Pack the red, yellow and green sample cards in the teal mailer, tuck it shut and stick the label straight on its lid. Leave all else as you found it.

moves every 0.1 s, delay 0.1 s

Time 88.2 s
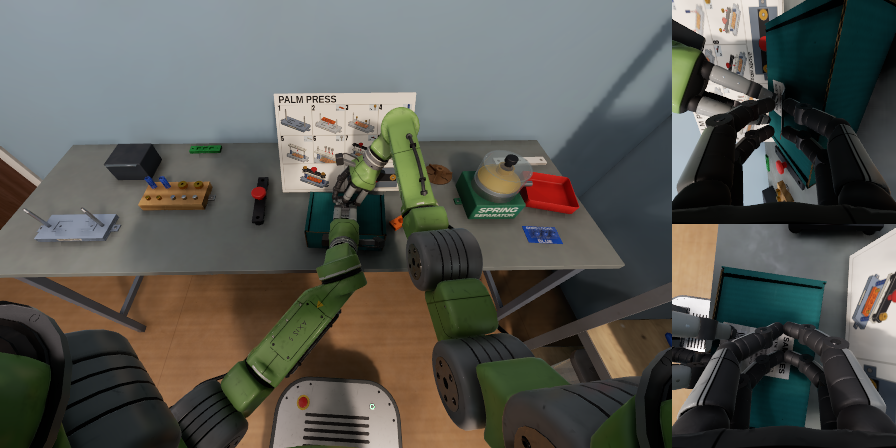C554 R504641375451587495489500599000t518493646i518506646m482507645r482494645e543594302 L506640357507548587497588452008t519506645i518482646m482481647r482505646e450622247 E503554

Rr500503499
hold
hold
L499499485t500506501i500506500m500506500r500507501
L499501470t500513501i500501500m500501500r500513501
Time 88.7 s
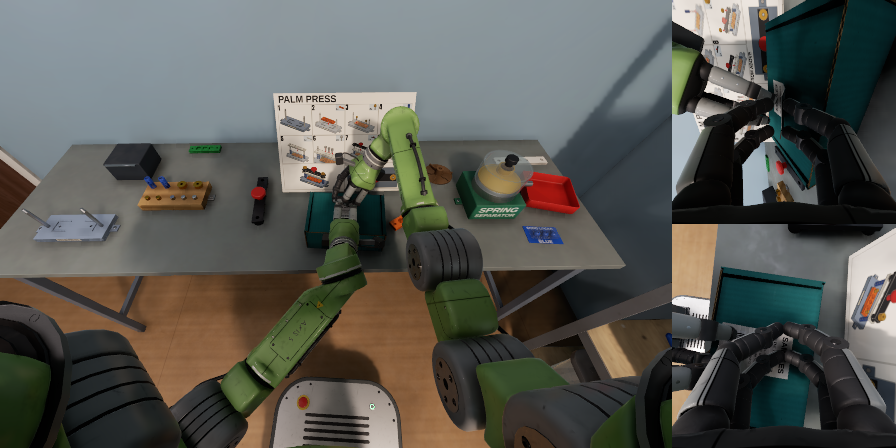C554 R504641375451587495489499599000t518493646i518506646m482507645r482494646e543594301 L506640356507548587497588452009t519506646i518481646m482481647r482505646e450621246 E503554

L498512463t500513501i500498500m500499500r500514501
L498525464499500500500
Rm500497499 L499533476499499501500
R501502499 L500535492499499501500i500499500
L501526504m500499500
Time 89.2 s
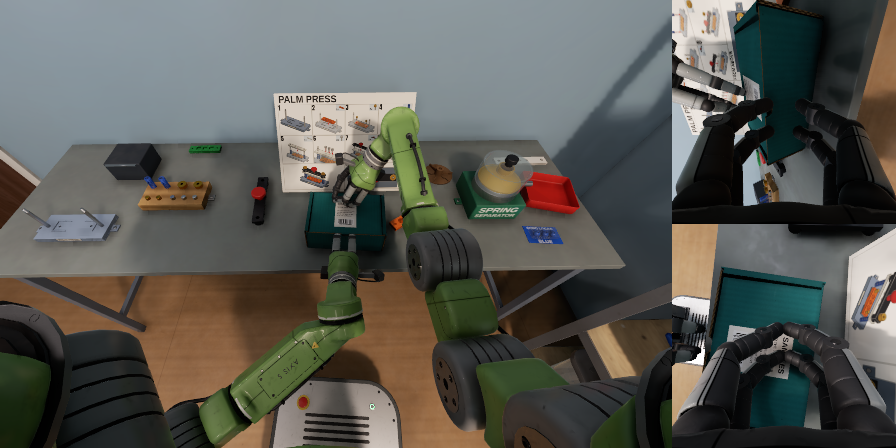C554 R504641375451587495489499599000t518493646i518506646m482507645r482494645e543594301 L506651340506549587496587451024t518520647i518480646m482481647r482519647e441622239 E503554

L500514509
R501502497 L500505507
R500502493
R500502488r500503499 L500500499
R500502485
